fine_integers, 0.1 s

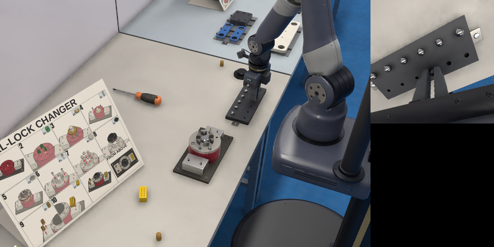R 307 -120 35, 0 0 -100, -19 -98 0, 9. Base. Camera 5 1190 1069, 30 -69 -66, -91 -40 0
30716,-11968,3453,31233,-2915,-52,942,0,0,0

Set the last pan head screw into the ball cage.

30769,-11747,6222,31237,-2915,-46,0,3,-5,-4
